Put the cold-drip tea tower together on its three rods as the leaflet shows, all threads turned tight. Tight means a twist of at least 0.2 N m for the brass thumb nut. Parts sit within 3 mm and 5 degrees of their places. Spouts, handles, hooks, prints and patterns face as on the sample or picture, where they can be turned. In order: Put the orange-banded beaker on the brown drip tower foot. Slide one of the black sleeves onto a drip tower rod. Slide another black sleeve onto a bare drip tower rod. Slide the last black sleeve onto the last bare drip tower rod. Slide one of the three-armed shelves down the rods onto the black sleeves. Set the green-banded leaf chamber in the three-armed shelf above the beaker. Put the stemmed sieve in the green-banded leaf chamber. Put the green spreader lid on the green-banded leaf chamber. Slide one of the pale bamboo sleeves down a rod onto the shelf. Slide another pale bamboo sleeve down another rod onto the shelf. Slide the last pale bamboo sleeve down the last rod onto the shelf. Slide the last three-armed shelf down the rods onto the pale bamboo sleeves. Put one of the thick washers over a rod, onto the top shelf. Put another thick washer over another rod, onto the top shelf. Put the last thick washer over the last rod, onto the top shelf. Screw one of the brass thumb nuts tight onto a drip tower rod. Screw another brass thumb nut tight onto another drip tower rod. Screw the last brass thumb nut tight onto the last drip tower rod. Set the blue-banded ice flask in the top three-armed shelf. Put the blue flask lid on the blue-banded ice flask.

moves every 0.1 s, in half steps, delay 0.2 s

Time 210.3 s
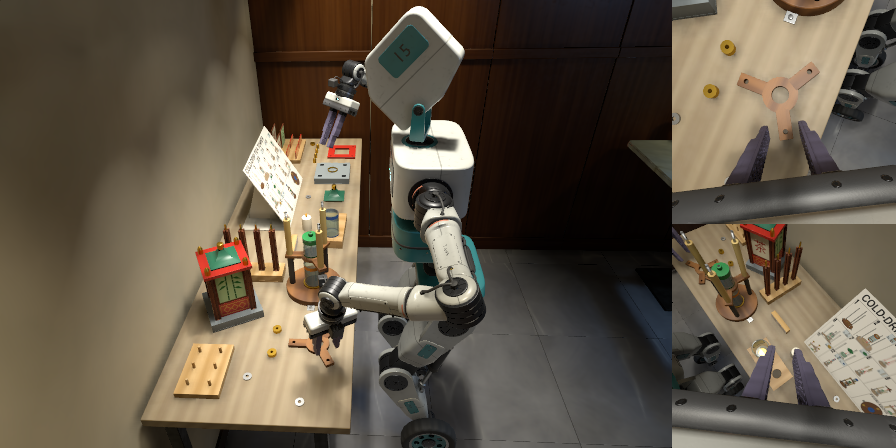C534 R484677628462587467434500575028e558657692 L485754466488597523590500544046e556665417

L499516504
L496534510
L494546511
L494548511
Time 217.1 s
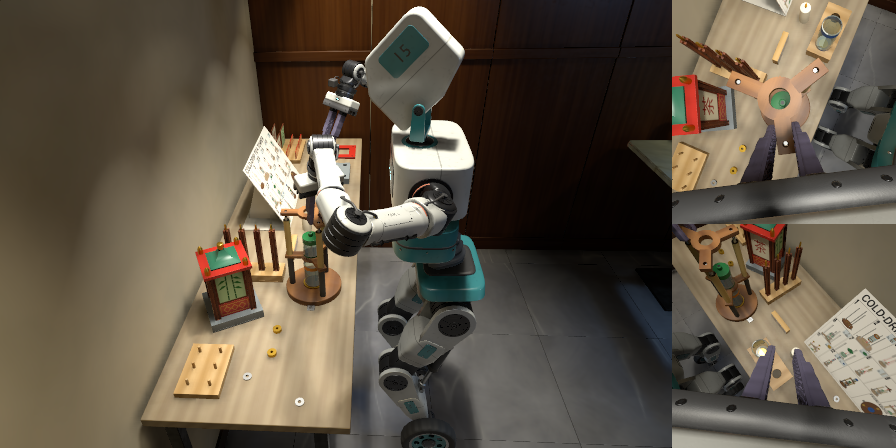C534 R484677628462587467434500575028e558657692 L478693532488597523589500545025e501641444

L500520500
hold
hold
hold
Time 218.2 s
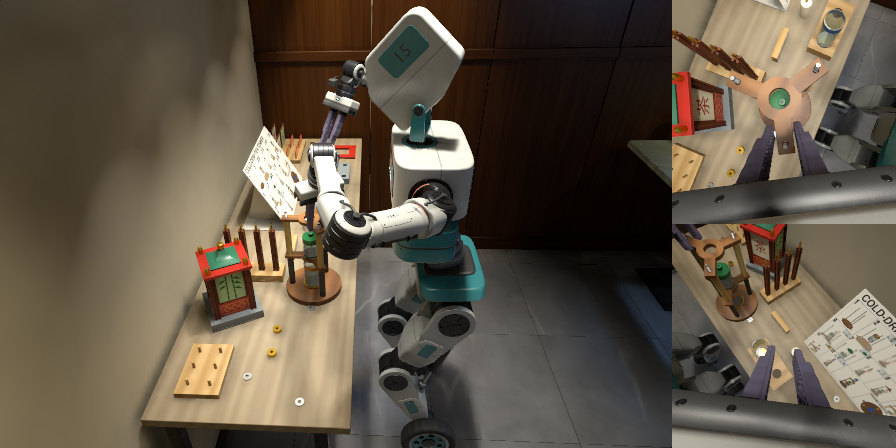C534 R484677628462587467434500575028e558657692 L478698532488597523589500545040e501642444

L503476494
L504466490
L504464490
L504460487
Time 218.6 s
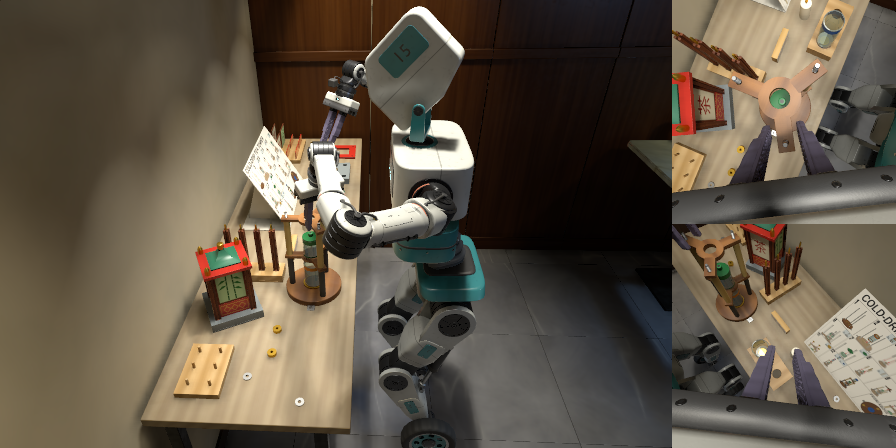C534 R484677628462587467434500575028e558657692 L479695531488597523589500546040e502641443

L502450476
L493456460
L481482446498500498500
L469518436e531522465
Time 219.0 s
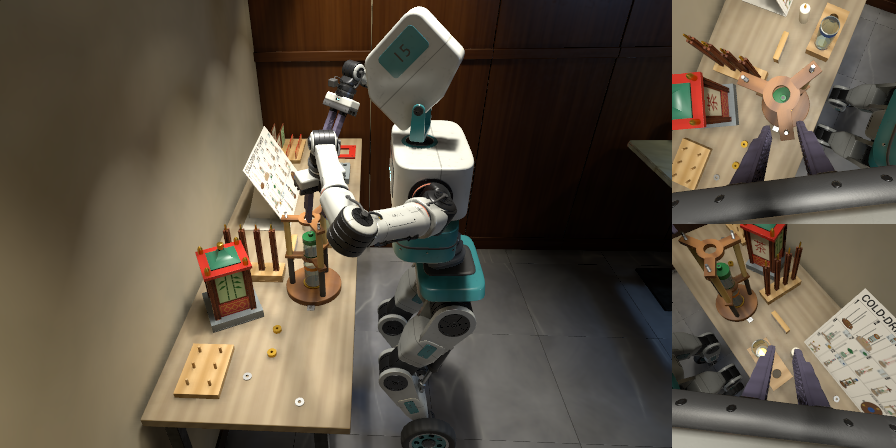C534 R484677628462587467434500575028e558657692 L479685527488597523589500545040e506639440

L459550430
L455566429498500500500
L455572431
L455572431
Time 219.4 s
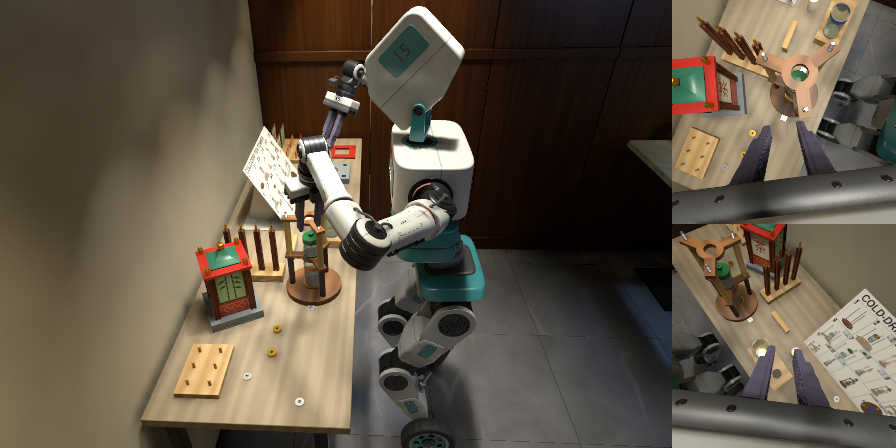C534 R484677628462587467434500575028e558657692 L472691513489597522589499545040e512647432

L453570431
L453570431498500500500
L453572431
L455572431
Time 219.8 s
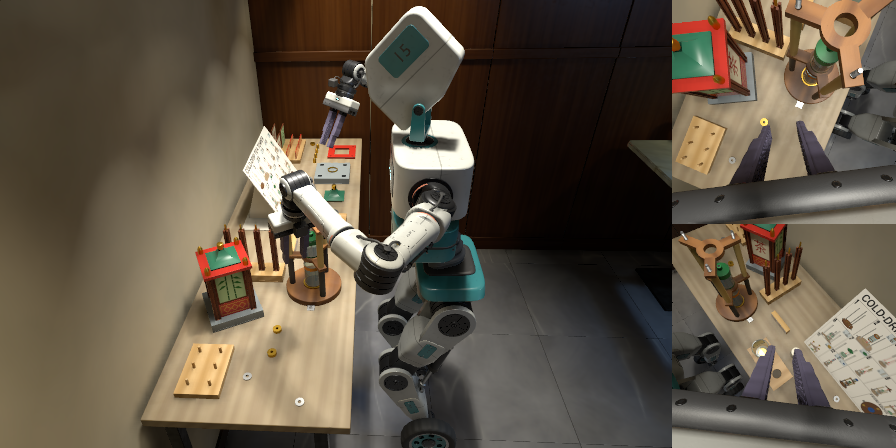C534 R484677628462587467434500575028e558657692 L462706497490597522589499545040e518655427

L455570431498498502500
L455570431
L453570431498500502500
L455570431e491510507
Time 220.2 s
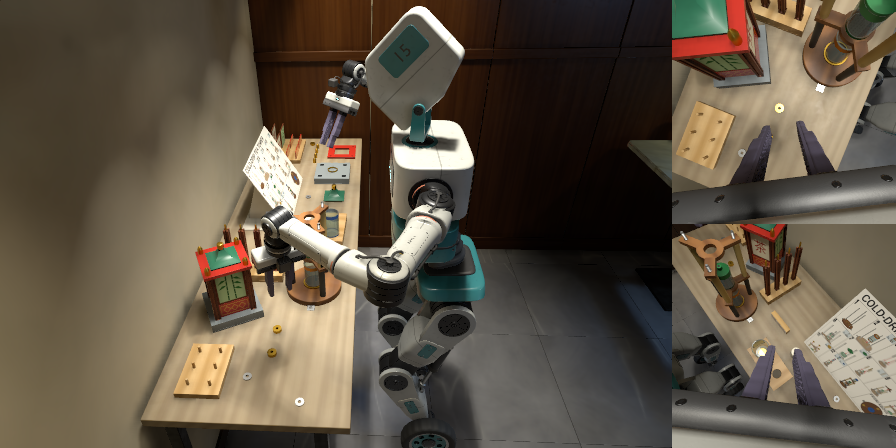C534 R484677628462587467434500575028e558657692 L452722482490597521589499546040e520661425

L455572431498500500500
L453570431
L455572433498500502500
L458564438
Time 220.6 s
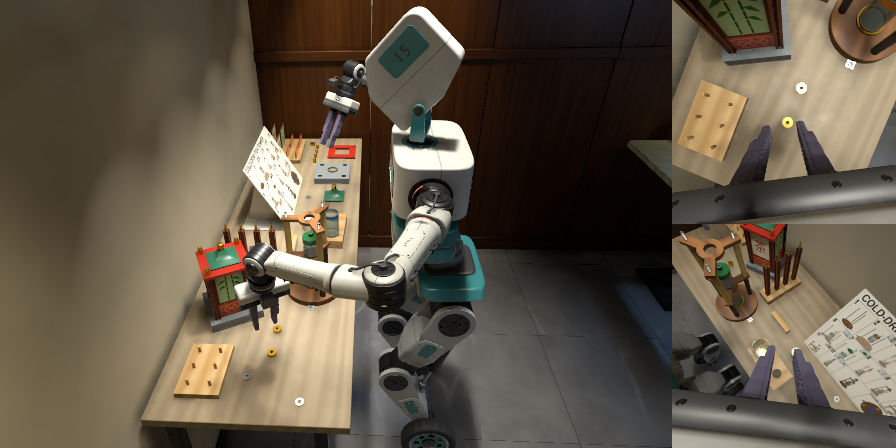C534 R484677628462587467434500575028e558657692 L442738467491598520589499545040e517664427

L463556447
L472542461498498500500
L482524475
L492510488498500502500
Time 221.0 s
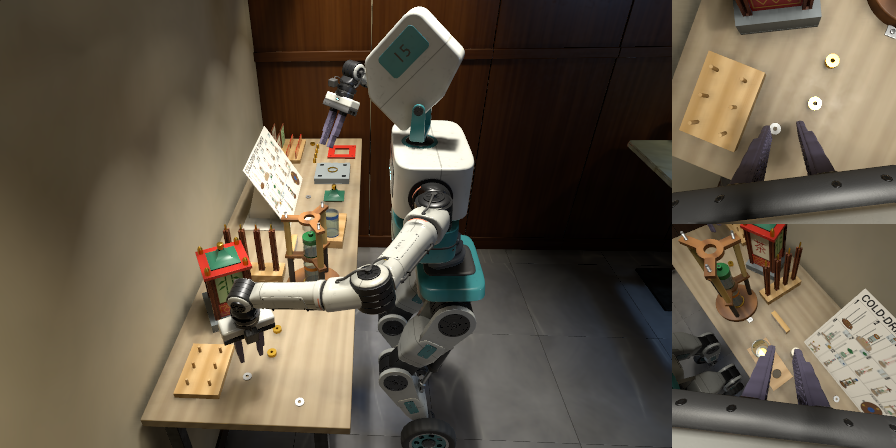C534 R484677628462587467434500575028e558657692 L434752454491598519589499545040e512668431

L496504497
hold
L500500500
hold
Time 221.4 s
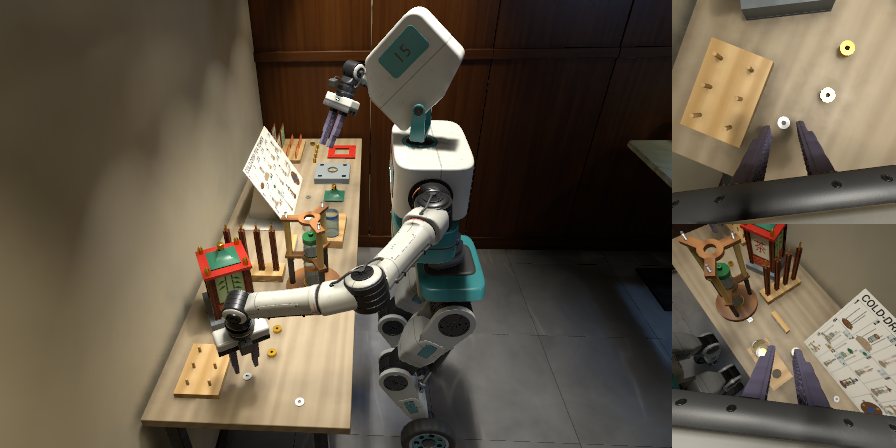C534 R484677628462587467434500575028e558657692 L432754452491598518589500545040e511669431

L500508502
L497522506
L497538508
L494550509
L494546509
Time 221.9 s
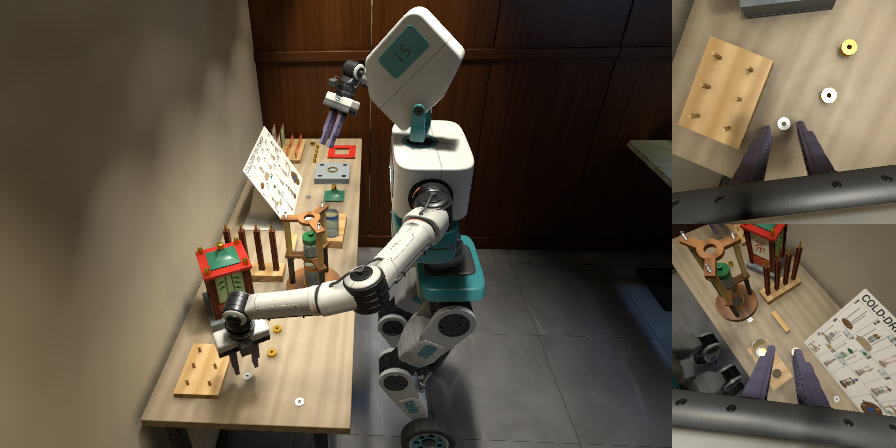C534 R484677628462587467434500575028e558657692 L432757452491598518589500545040e510671432

L495528507
L500512502
L500504500
hold
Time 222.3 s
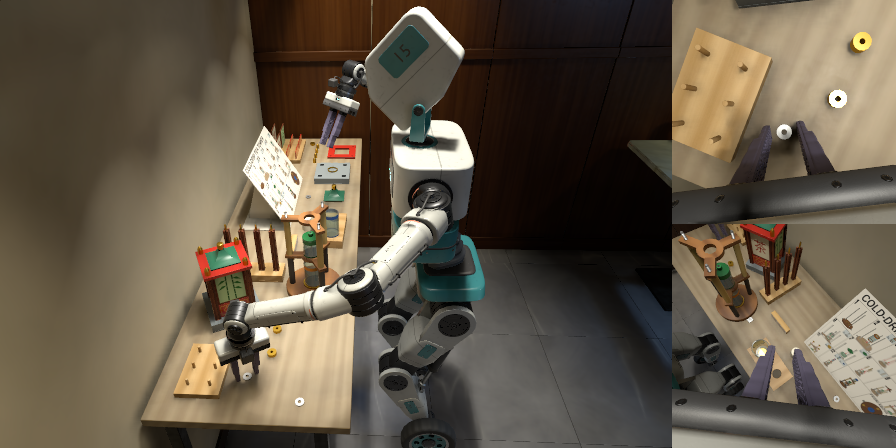C534 R484677628462587467434500575028e558657692 L431765454491598518589500545040e508674434

L500500500500500500469
hold
hold
hold
hold
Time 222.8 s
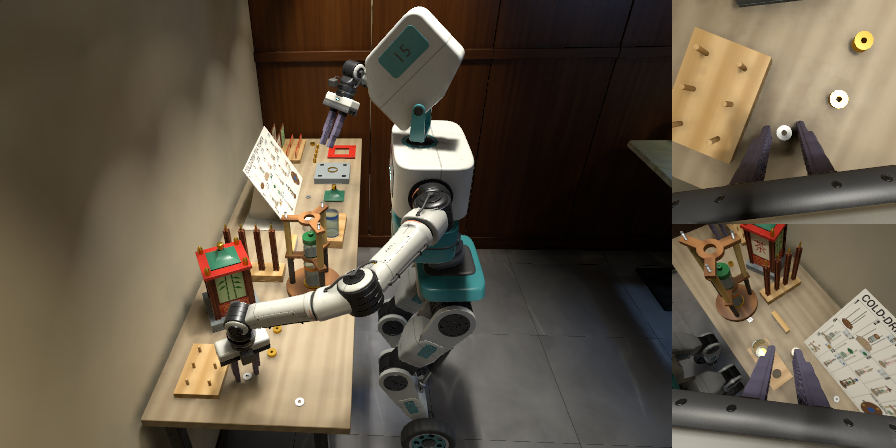C534 R484677628462587467434500575028e558657692 L431766454491598518589500545034e508674434

hold
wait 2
L500490500
L500476502500502500500
L502454511500506500500
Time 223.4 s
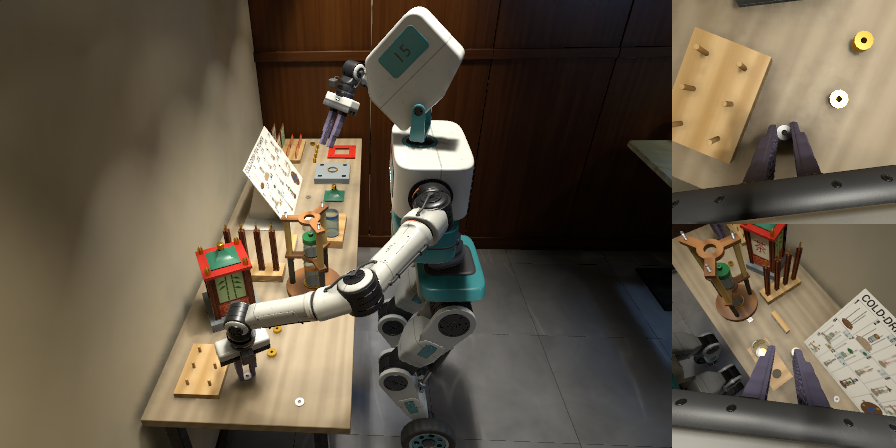C534 R484677628462587467434500575028e558657692 L431765454491598518589500545021e508674434

L506436521500508500500
L513428543500512500500
L519428566502514498500e503466494
L523432579500514498500
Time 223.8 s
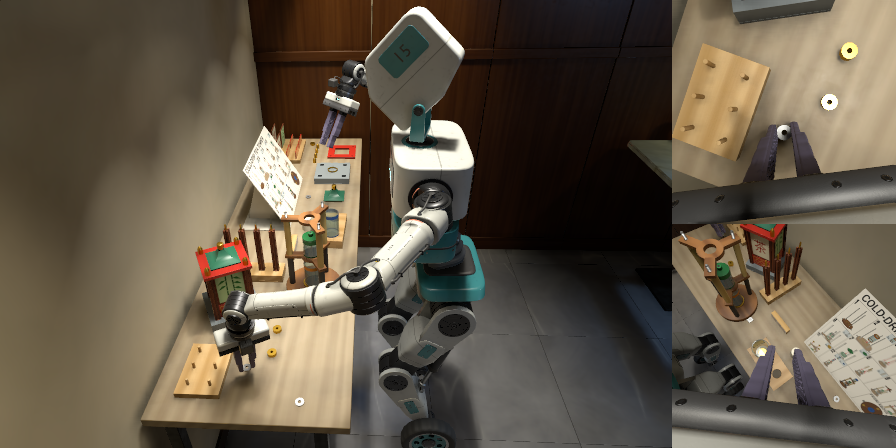C534 R484677628462587467434500575028e558657692 L432754457491598518591501541021e510669432

L524436583500514498500
L524436585500514498500
L524436585502514500500
L524436585502514500500
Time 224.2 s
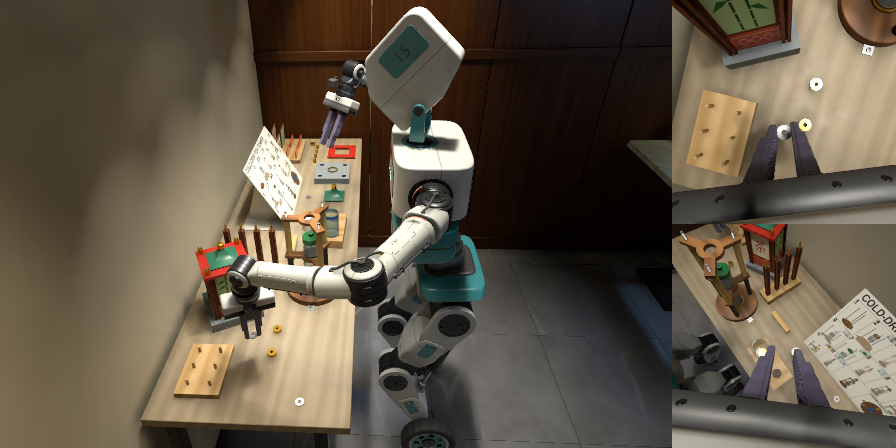C534 R484677628462587467434500575028e558657692 L437740475493598519595500531021e509663432

L524436583500514498500
L524438583500514498500
L522436585502512500500
L524436583502512500500e470470531
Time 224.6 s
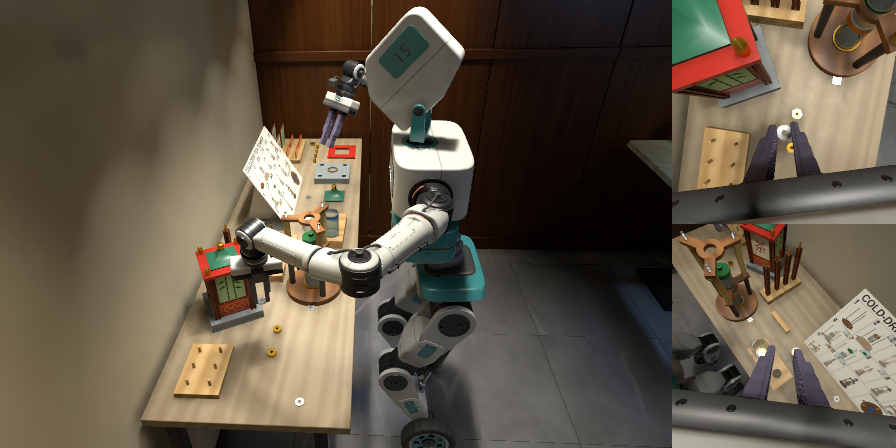C534 R484677628462587467434500575028e558657692 L442725493496598520598500521021e505658436

L524436583500514498500e469466535
L524438583500514498500e466466543
L522438583500514500500e468466545
L522436583500514500500
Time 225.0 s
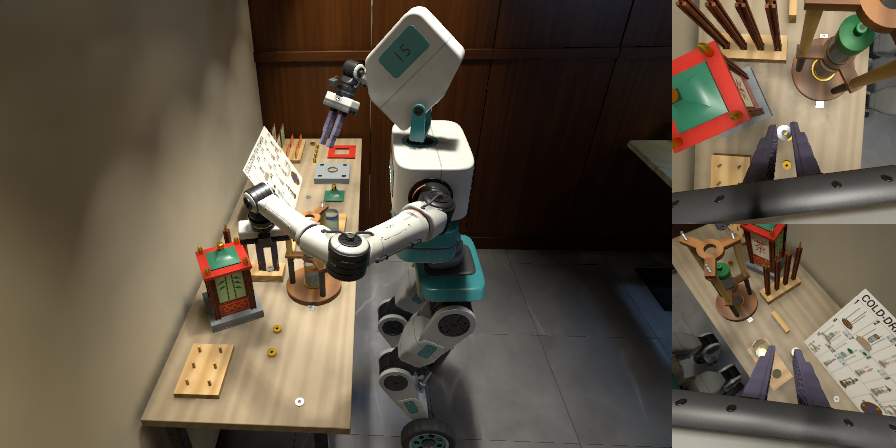C534 R484677628462587467434500575028e558657692 L447711511498598520599500511021e498651444

L524436583502514500500
L522440581502512500500
L520444572500512500500
L515456555500510498500
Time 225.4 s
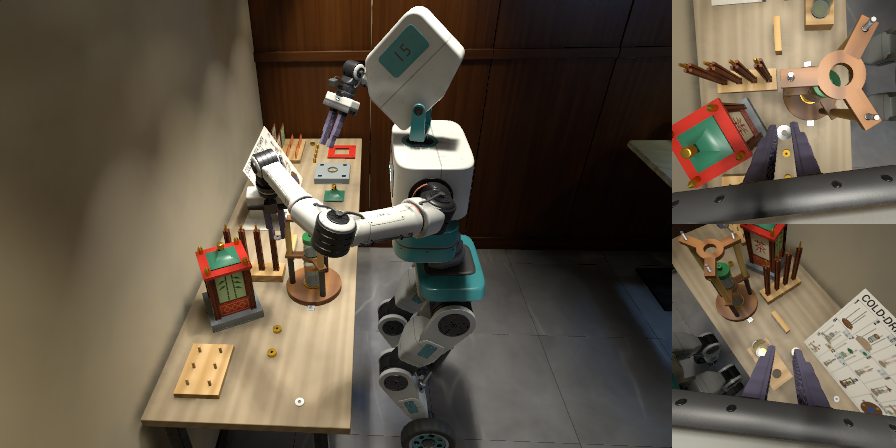C534 R484677628462587467434500575028e558657692 L452697530500598521600500501021e491644455

L510472538
L506486521502502500500
L503492509
hold
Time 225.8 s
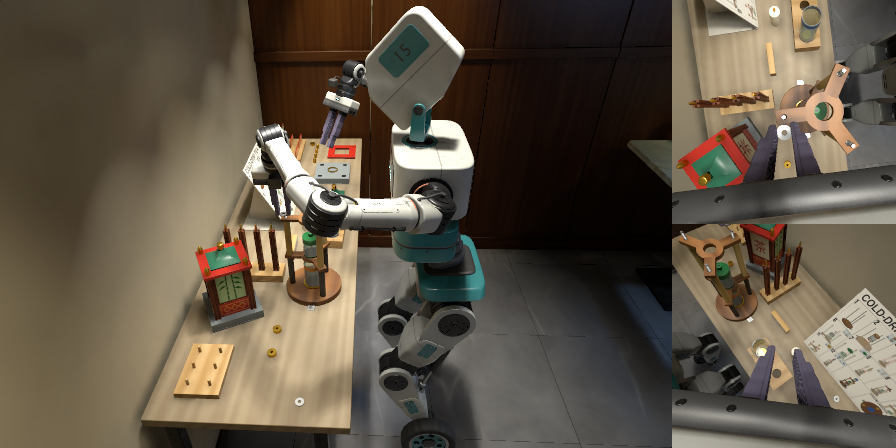C534 R484677628462587467434500575028e558657692 L455689541502598520600499495021e489640462

hold
hold
L500502502
L501502506
L500500510
